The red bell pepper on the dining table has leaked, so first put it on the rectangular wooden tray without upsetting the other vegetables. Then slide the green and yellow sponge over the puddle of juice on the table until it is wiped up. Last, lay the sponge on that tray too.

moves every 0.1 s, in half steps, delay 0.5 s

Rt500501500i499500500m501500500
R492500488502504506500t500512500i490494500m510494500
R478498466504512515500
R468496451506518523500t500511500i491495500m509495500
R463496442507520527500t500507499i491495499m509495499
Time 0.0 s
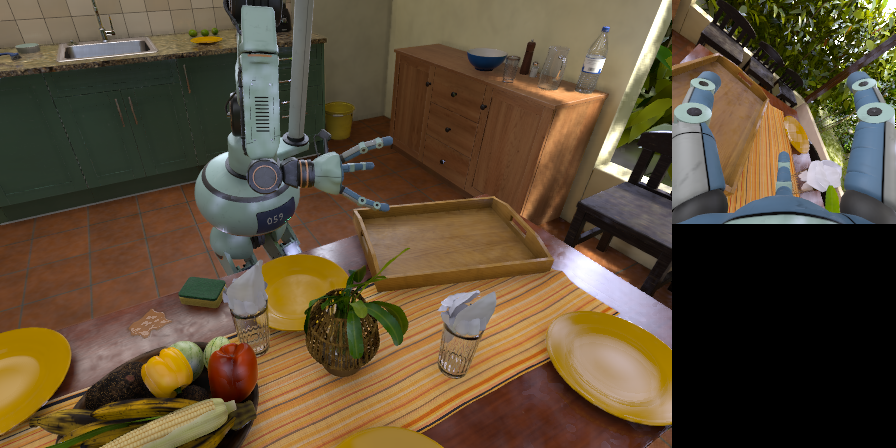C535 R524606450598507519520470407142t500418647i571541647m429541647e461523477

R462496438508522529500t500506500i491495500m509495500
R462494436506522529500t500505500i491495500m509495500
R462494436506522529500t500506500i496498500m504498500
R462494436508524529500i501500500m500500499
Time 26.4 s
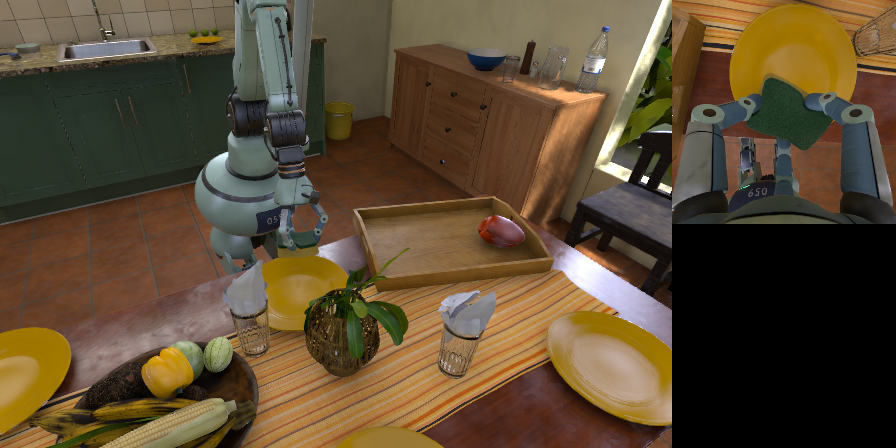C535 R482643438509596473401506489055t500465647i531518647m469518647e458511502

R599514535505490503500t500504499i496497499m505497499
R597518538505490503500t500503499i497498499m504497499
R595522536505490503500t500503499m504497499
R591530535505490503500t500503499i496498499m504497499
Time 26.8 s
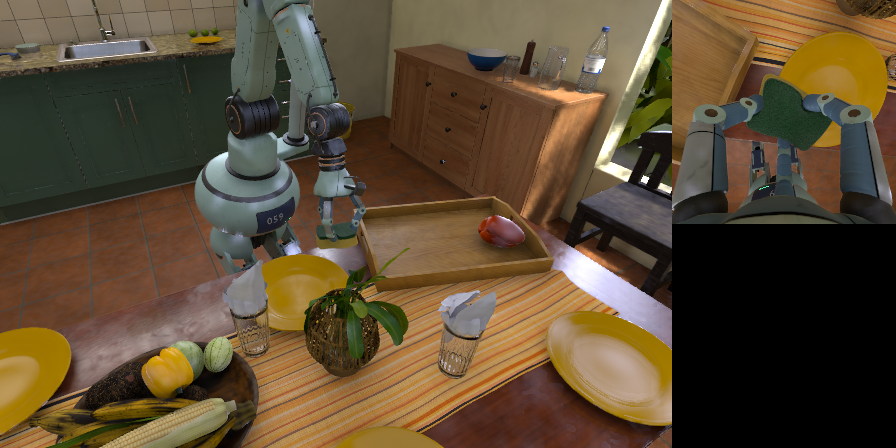C535 R504642444509596475402504482050t500468647i528517647m471517647e462512502

R585542537505488503500i496498499
R570560535505490503500m504497499
R552572529505490503500
R533568522504492501500t500505499i494497499m506496498
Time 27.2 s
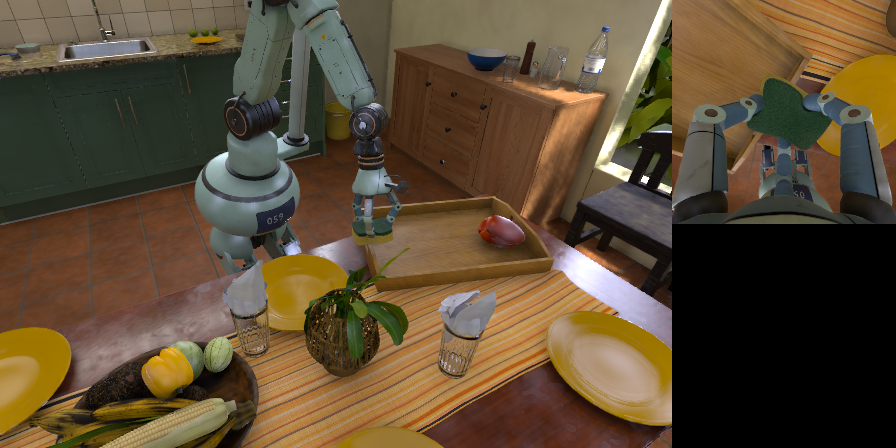C535 R526645452507598479403502475052t500467647i530517647m470517647e473517499

R518556514502494501500t500506499i493496498m507496498
R508542506i492495498m508495498
R502530501
R500516500i494496499m507496498
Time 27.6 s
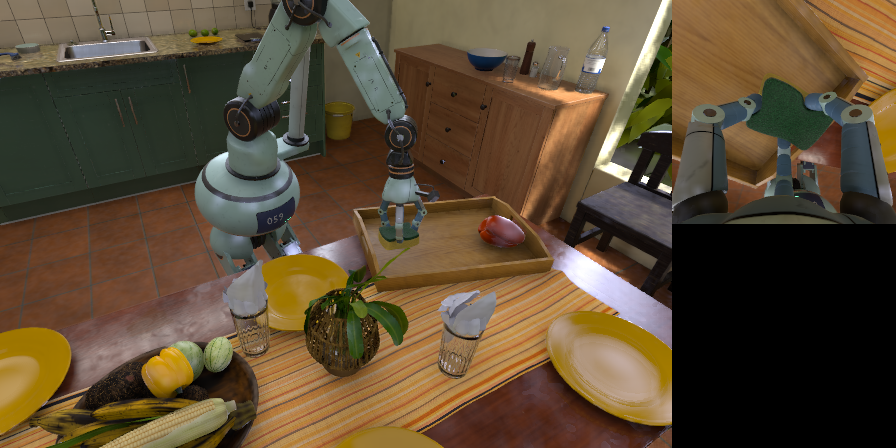C535 R543656460505598483405499467054t500466647i531518647m469518648e487525495

Rt500504499m506496498
Ri496497499m505497499
hold
Rt500503499i496498499m504498499
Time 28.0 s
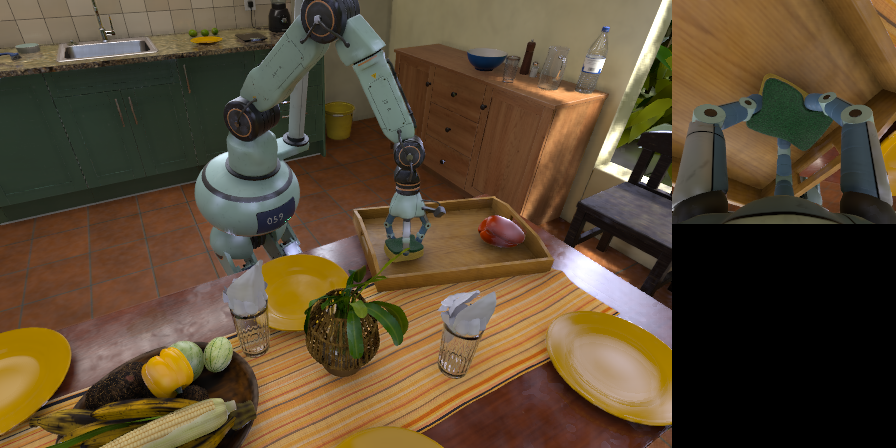C535 R546668462504599485407498464053t500466647i530518647m470518647e497533492

Rt500496500i502501500m498501500
R500500500t500484500i512507500m487507500
Rt500478499i518510499m482510499
Rt500481499i517509499m483509499
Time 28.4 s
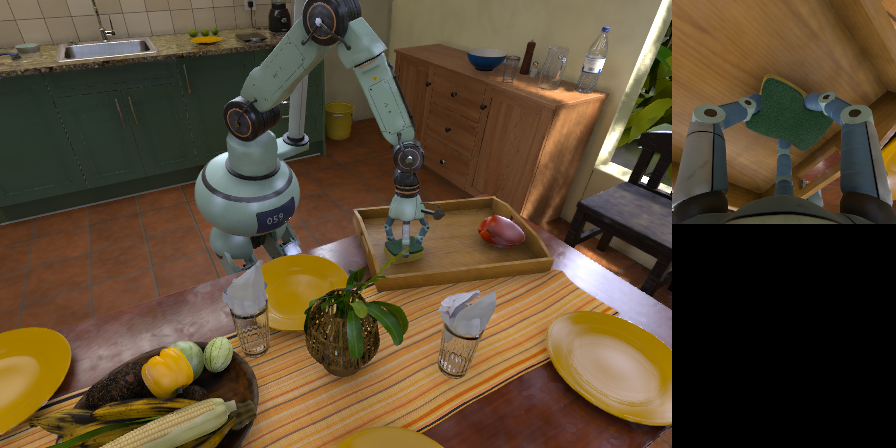C535 R546669462505599485407499464054t500466647i530518647m470518647e498534492

hold
Rt500496500i505503499m496503499
Ri501501500m499501499
Rt500501500
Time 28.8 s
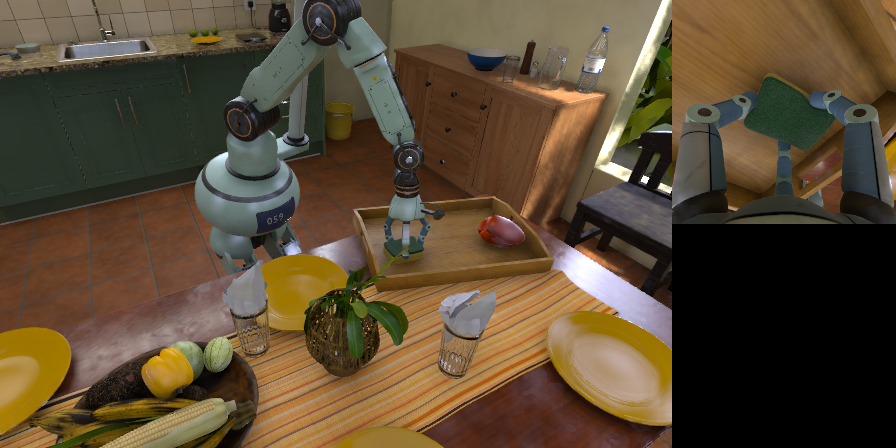C535 R546669462505599485407499464071t500456647i537522648m462522648e498534492

hold
hold
R500498500
hold
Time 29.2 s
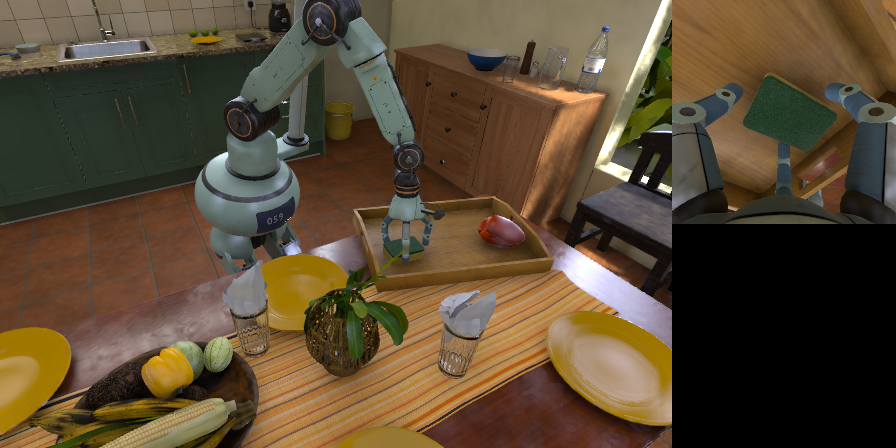C535 R546669462505599485407499464101t500441647i551529647m449529647e498534492

hold
hold
R500498500
R500494500
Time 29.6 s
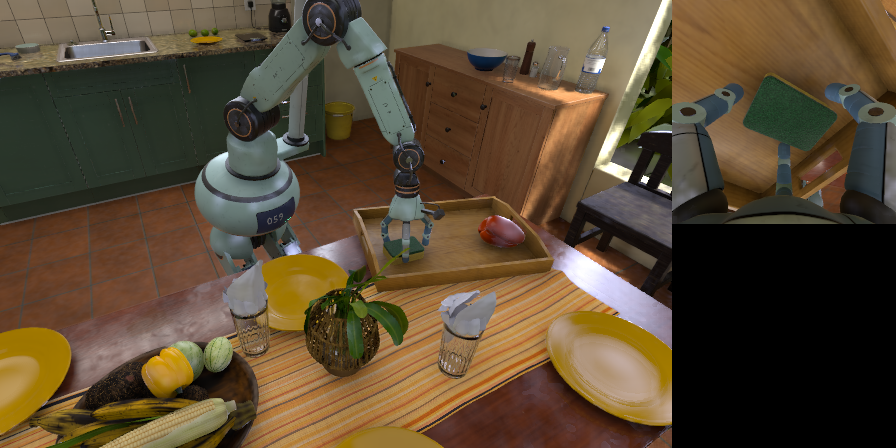C535 R546669462505599485407499464101t500442647i551529647m449529646e498534492

R500488500
R500482500
R499472498
R496462495501500498500
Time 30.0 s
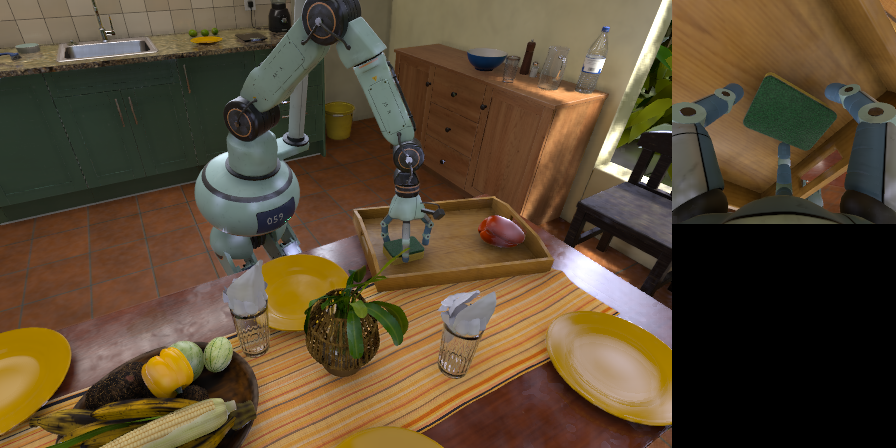C535 R546668462505599485407499464101t500442647i551529647m449529646e498534492

R491448490500500492500
R487438483498498486500
R483426476497496482500
R480420472497498480500
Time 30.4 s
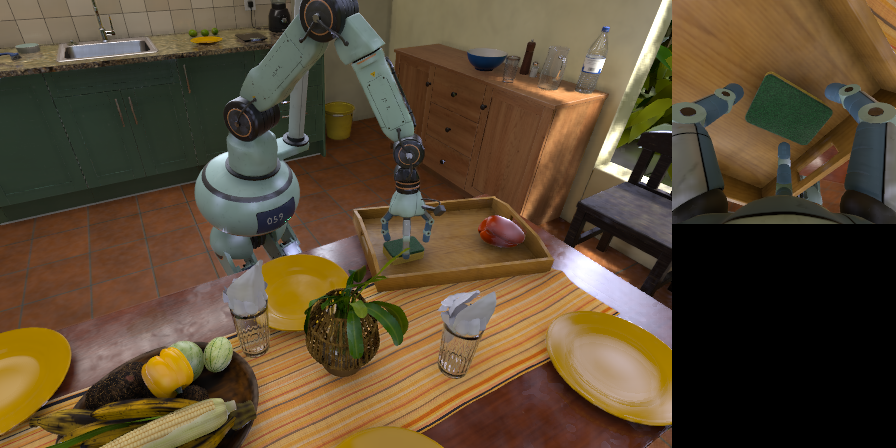C535 R546665462505599485407499464101t500442647i551529647m449529646e497532493

R484436478498498484500
R489456484499498488500
R495480491
R499494496
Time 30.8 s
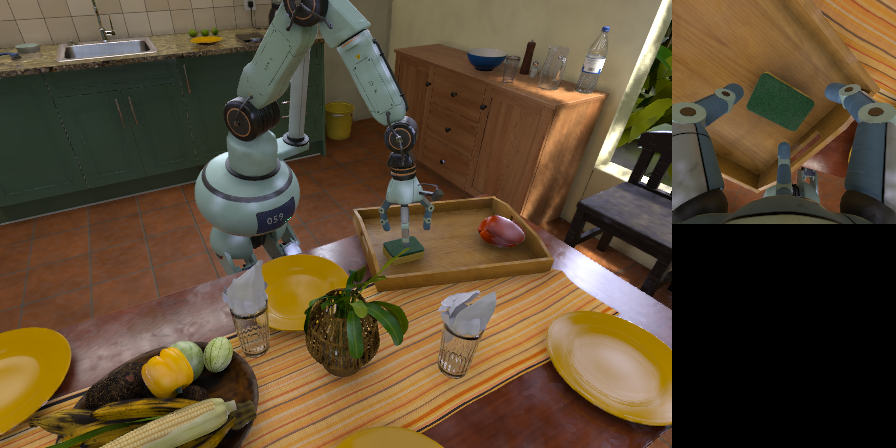C535 R544650458515598484408508462101t500442647i551529647m449529646e484523496

hold
hold
hold
hold
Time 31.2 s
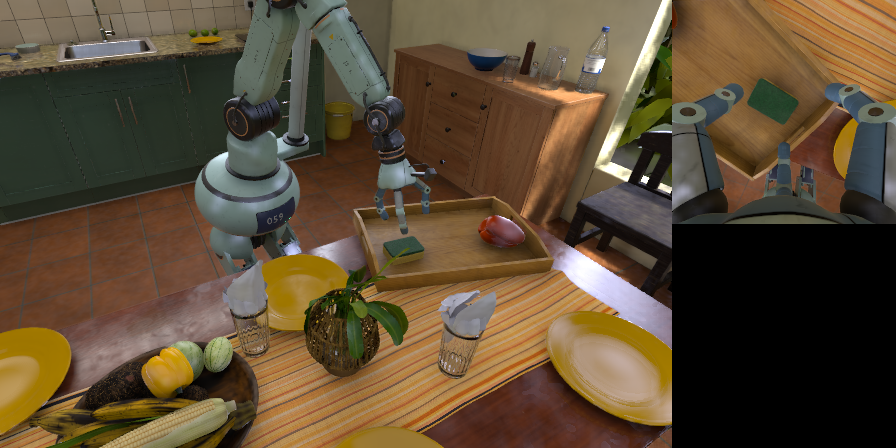C535 R542640455524596483409516461101t500442647i551529647m449529646e475517499

hold
hold
hold
hold
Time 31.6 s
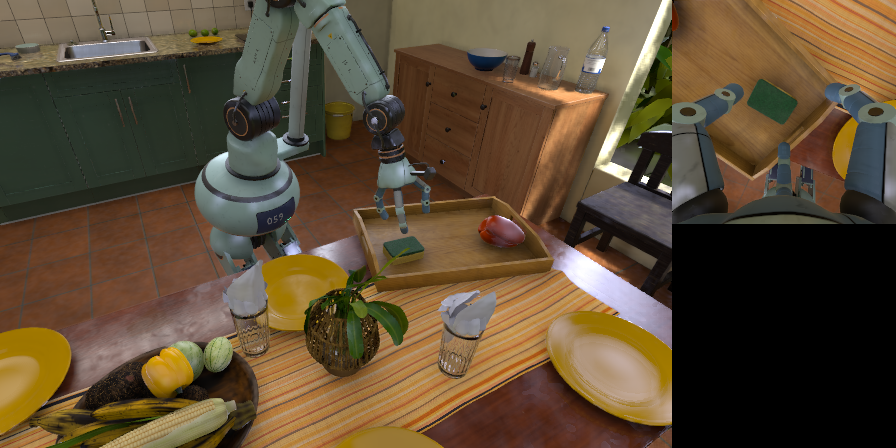C535 R542640455524596483409516461101t500442647i551529647m449529646e475517499

hold
hold
hold
hold
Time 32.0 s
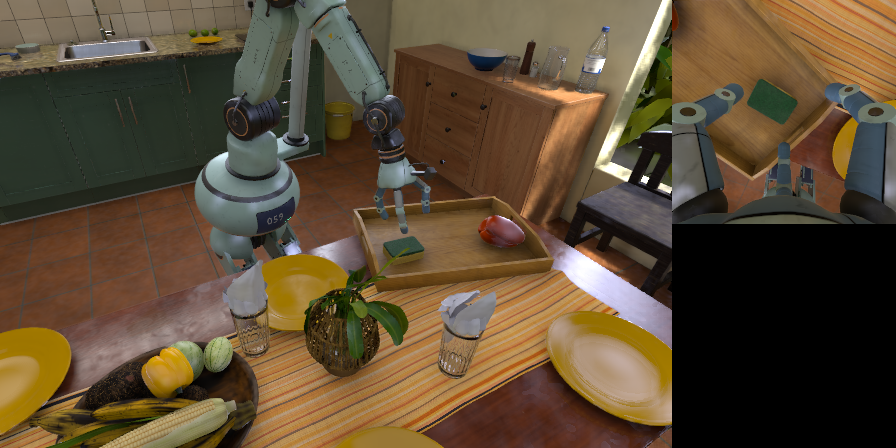C535 R542640455524596483409516461101t500442647i551529647m449529646e475517499

hold
hold
hold
hold
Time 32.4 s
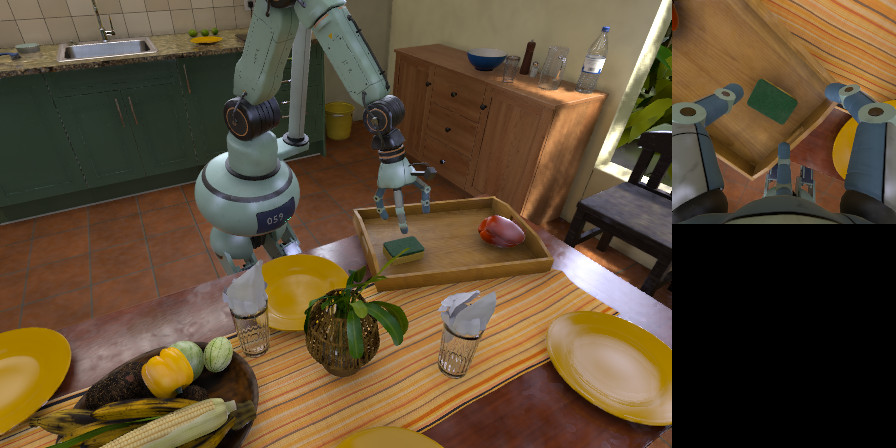C535 R542640455524596483409516461101t500442647i551529647m449529646e475517499

hold
hold
hold
hold
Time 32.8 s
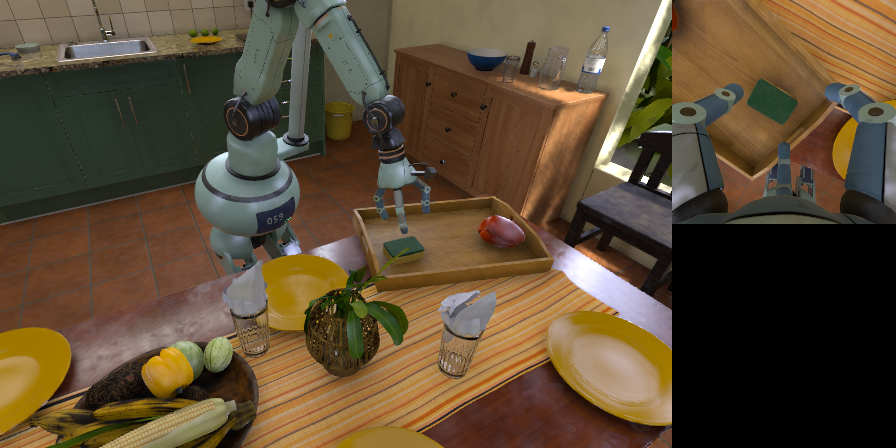C535 R542640455524596483409516461101t500442647i551529647m449529646e475517499

done
